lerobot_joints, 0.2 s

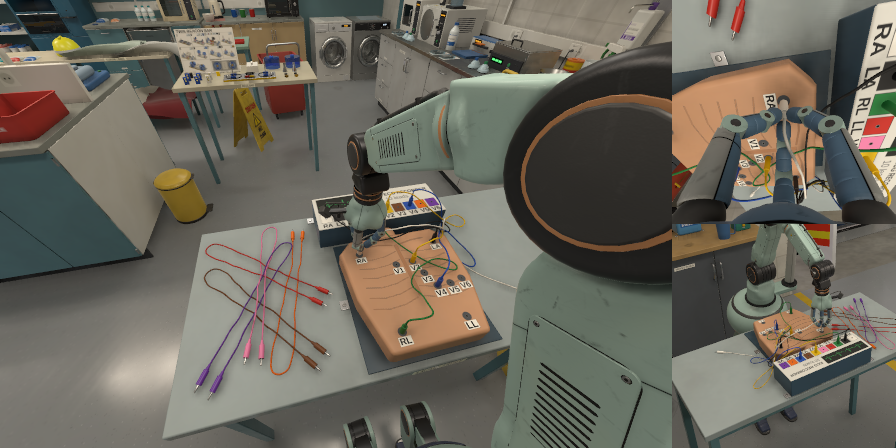R joints -5 9 104 -1 56 44, 432 39 106, 0 0 -100, 79 -61 0, 6, tips 0 -11 147, 10 6 147, -9 5 147. Torso joints 186. Base. Head -13 46. Camera 56 192 587, 68 -16 -72, -22 -97 0
{"j1.pos": -5.3, "j2.pos": 9.5, "j3.pos": 103.8, "j4.pos": -1.3, "j5.pos": 56.2, "j6.pos": 43.8, "grip.pos": 4, "thumb_x.pos": 0.0, "thumb_y.pos": -11.2, "thumb_z.pos": 146.6, "index_x.pos": 10.0, "index_y.pos": 6.0, "index_z.pos": 147.2, "middle_x.pos": -9.5, "middle_y.pos": 4.9, "middle_z.pos": 146.6, "t1.pos": 185.8, "forward.pos": 0.0, "left.pos": 0.0, "turn_left.pos": 0.0, "pan.pos": -12.9, "tilt.pos": 45.8}

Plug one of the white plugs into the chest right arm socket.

{"j1.pos": -5.6, "j2.pos": 9.4, "j3.pos": 104.0, "j4.pos": -1.4, "j5.pos": 56.2, "j6.pos": 44.1, "grip.pos": 3, "thumb_x.pos": 0.0, "thumb_y.pos": -12.2, "thumb_z.pos": 146.6, "index_x.pos": 10.3, "index_y.pos": 6.1, "index_z.pos": 146.0, "middle_x.pos": -5.0, "middle_y.pos": 2.9, "middle_z.pos": 146.6, "t1.pos": 185.8, "forward.pos": -0.1, "left.pos": 0.0, "turn_left.pos": 0.0, "pan.pos": -12.8, "tilt.pos": 45.8}
